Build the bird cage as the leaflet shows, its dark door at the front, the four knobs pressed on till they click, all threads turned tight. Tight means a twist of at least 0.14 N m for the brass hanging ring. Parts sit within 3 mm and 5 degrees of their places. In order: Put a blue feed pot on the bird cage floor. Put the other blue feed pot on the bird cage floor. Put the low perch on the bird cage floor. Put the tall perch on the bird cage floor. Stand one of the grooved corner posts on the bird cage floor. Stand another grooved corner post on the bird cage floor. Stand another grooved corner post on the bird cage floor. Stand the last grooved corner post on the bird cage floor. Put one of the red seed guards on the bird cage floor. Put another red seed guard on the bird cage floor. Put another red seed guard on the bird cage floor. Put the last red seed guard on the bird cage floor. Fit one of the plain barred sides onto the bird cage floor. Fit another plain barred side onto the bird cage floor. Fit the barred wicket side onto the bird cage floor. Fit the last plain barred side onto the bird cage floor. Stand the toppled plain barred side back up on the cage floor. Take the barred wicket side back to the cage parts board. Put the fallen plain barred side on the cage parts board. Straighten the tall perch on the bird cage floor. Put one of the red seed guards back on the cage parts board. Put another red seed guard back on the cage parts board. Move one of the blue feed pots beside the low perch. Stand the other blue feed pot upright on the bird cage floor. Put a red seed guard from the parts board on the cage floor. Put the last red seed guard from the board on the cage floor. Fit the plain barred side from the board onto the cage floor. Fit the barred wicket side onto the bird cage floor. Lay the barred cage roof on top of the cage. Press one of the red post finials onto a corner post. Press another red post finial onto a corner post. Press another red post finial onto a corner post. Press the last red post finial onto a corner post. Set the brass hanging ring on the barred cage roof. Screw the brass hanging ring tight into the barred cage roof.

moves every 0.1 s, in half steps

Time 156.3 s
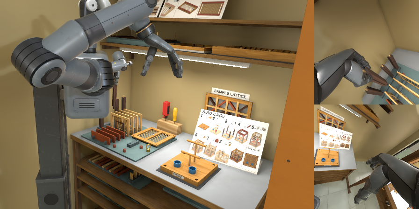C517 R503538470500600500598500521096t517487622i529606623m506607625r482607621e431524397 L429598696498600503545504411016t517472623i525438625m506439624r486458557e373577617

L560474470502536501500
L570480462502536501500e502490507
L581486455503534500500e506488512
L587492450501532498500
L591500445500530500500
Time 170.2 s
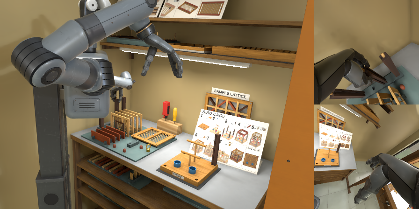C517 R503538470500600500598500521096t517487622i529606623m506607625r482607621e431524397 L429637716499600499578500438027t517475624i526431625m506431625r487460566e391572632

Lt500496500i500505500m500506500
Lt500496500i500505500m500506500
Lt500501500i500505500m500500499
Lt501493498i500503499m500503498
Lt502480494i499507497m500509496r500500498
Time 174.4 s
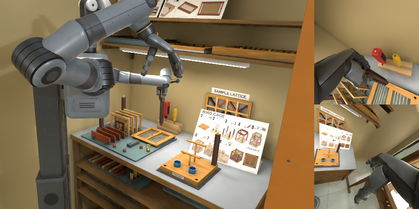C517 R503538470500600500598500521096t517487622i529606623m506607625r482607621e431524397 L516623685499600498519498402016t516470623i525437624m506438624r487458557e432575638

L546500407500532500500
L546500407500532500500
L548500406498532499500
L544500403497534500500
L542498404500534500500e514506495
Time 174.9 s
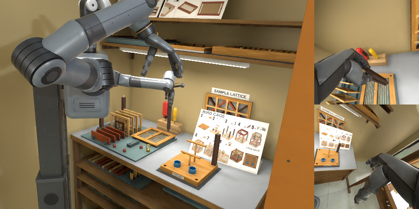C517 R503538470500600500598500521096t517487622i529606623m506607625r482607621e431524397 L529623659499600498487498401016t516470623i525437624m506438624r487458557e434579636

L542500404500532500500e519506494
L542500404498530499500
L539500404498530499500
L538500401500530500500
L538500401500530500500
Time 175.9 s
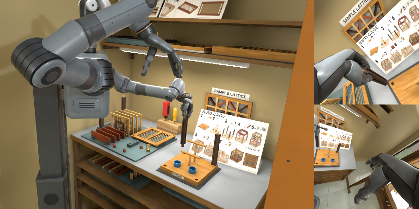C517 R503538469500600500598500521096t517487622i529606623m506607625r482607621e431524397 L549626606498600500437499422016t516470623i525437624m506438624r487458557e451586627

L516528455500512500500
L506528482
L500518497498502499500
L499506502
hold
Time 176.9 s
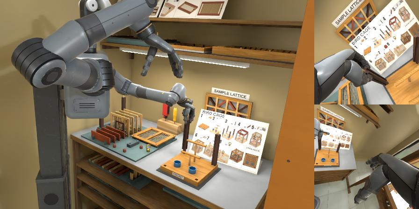C517 R503538470500600500598500521096t517487622i529606623m506607625r482607621e431524397 L551631602499600500434499425016t517470623i525437624m506438624r486457556e453588624

hold
hold
hold
L502506507
L502512511
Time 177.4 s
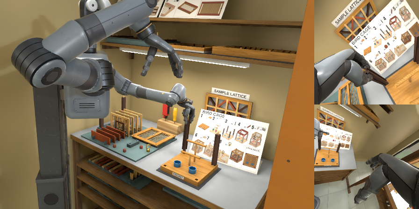C517 R503538469500600500598500521096t517487622i529606623m506607625r482607621e431524397 L551632603498600500434499425016t518470623i525436624m506438624r486457556e453588625

L501514508
L500512503
L500512500
L498512499t503470487
hold
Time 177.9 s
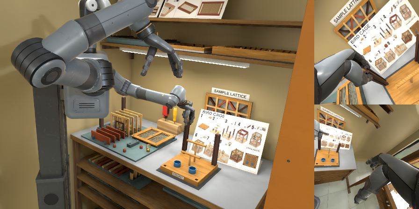C517 R503538469500600500598500521096t517487622i529606623m506607625r482607621e431524397 L551634603499600500434499425016t518470623i525436624m506438624r486457556e452589624

hold
hold
hold
L499502502
L499496502
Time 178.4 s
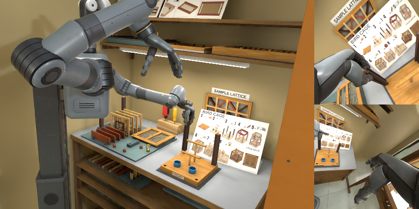C517 R503538469500600500598500521096t517487622i529606623m506607625r482607621e431524397 L551634603499600500434499425016t517470623i525436624m506438624r486457556e452589624

L500490500
L500486500
L500490500
hold
hold
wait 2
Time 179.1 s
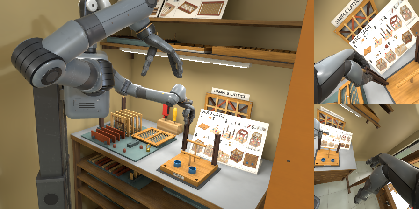C517 R503538470500600500598500521096t517487622i529606623m506607625r482607621e431524397 L551632603499600500434499425016t517470623i525436624m506438624r486457556e453589625

L498498496501502498500
L496500492504504495500
L495500494504504495500
L495500494502504497500
hold
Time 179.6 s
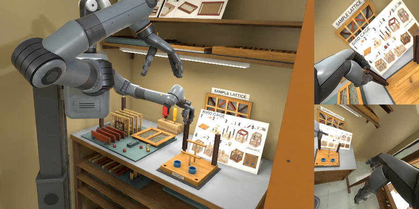C517 R503538470500600500598500521096t517487622i529606623m506607625r482607621e431524397 L550632602502600502432502427016t517470623i525436624m506438624r486457556e451589625

hold
hold
L500500500
Lt502470488
hold
hold
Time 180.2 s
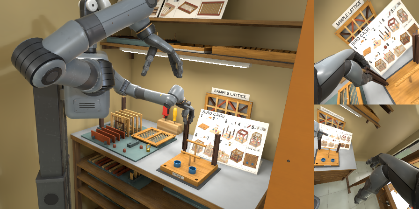C517 R503538470500600500598500521096t517487622i529606623m506607625r482607621e431524397 L550632602502600502431502427016t516470623i525437624m506438624r486457556e451589625

L500504500
L498510499
L498514499
L500514500
L500508500
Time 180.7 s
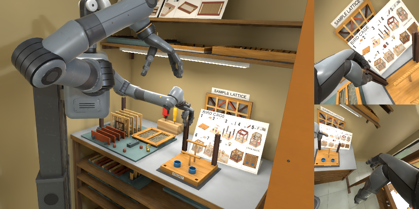C517 R503538470500600500598500521096t517487622i529606623m506607625r482607621e431524397 L550635602502600502431502427016t516470623i525437624m506438624r486457556e451590625

hold
hold
L500502500
hold
L500502500
L500502500
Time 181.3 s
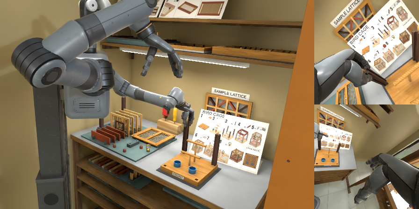C517 R503538470500600500598500521096t517487622i529606623m506607625r482607621e431524397 L550635602502600502431502427016t516470623i525437624m506438624r486457556e451590624

hold
hold
hold
L500508500
L500518500
L500520500
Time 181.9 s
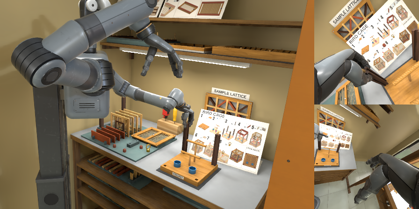C517 R503538470500600500598500521096t517487622i529606623m506607625r482607621e431524397 L550637602502600502431502427016t516470623i525437624m506438624r486457556e450591624

L500516500t504472489i499513495m500514493e500498500
L500510500t503479493i499510497m500511495
Lt503477492i499511497m500512495
Lt503474490i499512496m500514494
Lt504471488i499514495m500515493
Lt503476492i499512497m500512495
Lt501492498i500504499m500504498
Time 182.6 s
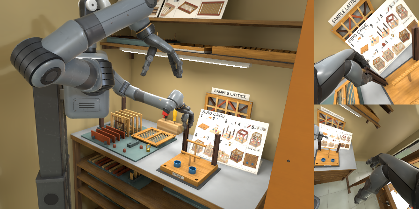C517 R503538469500600500598500521096t517487622i529606623m506607625r482607621e431524397 L550639602502600502431503427016t516470623i525437624m506438624r486457556e451590624

L497506500t500501500i500499500m500499500
Lt500501500i500499500m500499500
Lt500502500i500498500m500498500
Lt500502500i500498500m500498500
Lt500505500i501494500m500494500r500501502
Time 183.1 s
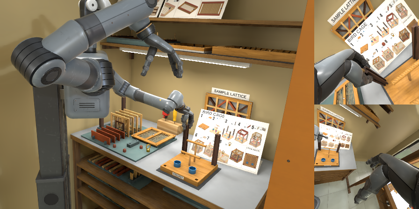C517 R503538470500600500598500521096t517487622i529606623m506607625r482607621e431524397 L550640602502600502431502427023t516474623i525434625m506435624r486457556e450591624

Lt500508500i501491500m500491500r500501505
Lt500506500i501494500r500501505
Lr500501505
L500496500r500501505
L500478500r500501505
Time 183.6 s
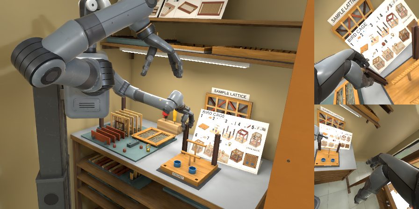C517 R503538470500600500598500521096t517487622i529606623m506607625r482607621e431524397 L550640602502600502431502427038t516480623i526426625m506426624r487459563e450591624

L499458502
L492444507
L481436516496498502500
L459434532492496504500
L440438547491496506500e449464542
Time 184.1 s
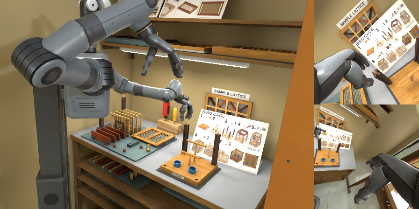C517 R503538469500600500598500521096t517487622i529606623m506607625r482607621e431524397 L545625605501600499432500426038t516481623i526426625m506426624r487459566e447586629

L430444558491496506500e435458544
L425452561491494506500e424458538
L423460563488494506500
L422464564489496504500
L423466563492498504500
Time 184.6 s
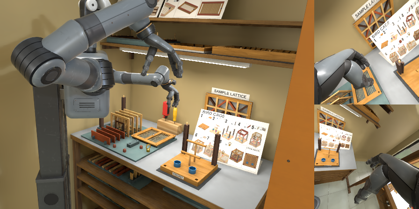C517 R503538470500600500598500521096t517487622i529606623m506607625r482607621e431524397 L525612622497599489436490424038t516481623i526426625m506426624r487459566e425575639

L422470564492498504500
L421474566493498502500
L421478566494498501500
L419486565494498501500
L417490565
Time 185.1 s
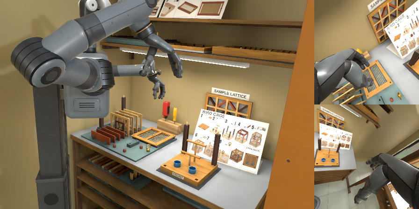C517 R503538470500600500598500521096t517487622i529606623m506607625r482607621e431524397 L503605639497598482437484424038t516481623i526426625m506426624r487459566e399570636

L414496566498498499500
L413500563498496499500
L411504559498496499500
L409508555500498497500
L408510554502498497500
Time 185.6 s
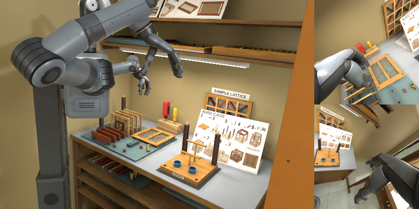C517 R503538470500600500598500521096t517487622i529606623m506607625r482607621e431524397 L479605656500598480438484423038t516481623i526426625m506426624r487459566e379577622

L407512551502496497500
L405514547502498497500
L404514546502498497500e451504441
L405514541504498495500e457500443
L403512540504500495500e471520441
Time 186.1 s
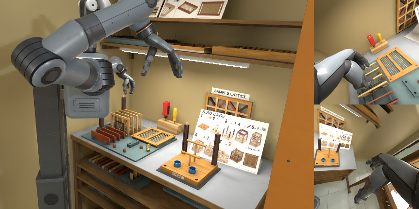C517 R503538470500600500598500521096t517487622i529606623m506607625r482607621e431524397 L453609669504598483439489421038t516481623i526426625m506426624r487459566e365580606

L401514539504500495500e487534443
L404516536504500495500
L404516536504500495500e495522456
L404518536504500495500e505530464
L402524534504500495500e500518470
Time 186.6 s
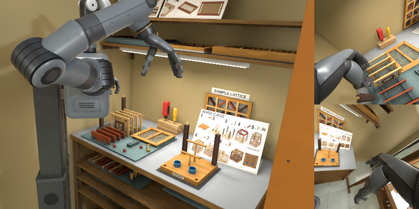C517 R503538469500600500598500521096t517487622i529606623m506607625r482607621e431524397 L426613679510599486439495421038t516481623i526426625m506426624r487459566e363588592

L403526533504500495500e495504476
L414532528504500495500
L429540522502500497500
L460540513503500500500
L486534505
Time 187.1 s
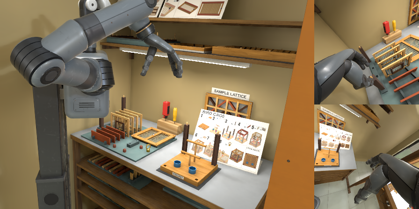C517 R503538470500600500598500521096t517487622i529606623m506607625r482607621e431524397 L406622686514598489438500421038t516481623i526426625m506426624r487459566e363589588

L499520502
hold
L500500500
hold
hold
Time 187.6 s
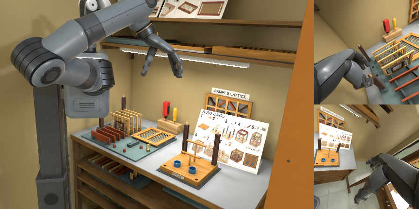C517 R503538469500600500598500521096t517487622i529606623m506607625r482607621e431524397 L405625686513599489438500421038t516481623i526426625m506426624r487459566e363590588

hold
hold
L501498498
hold
hold
hold
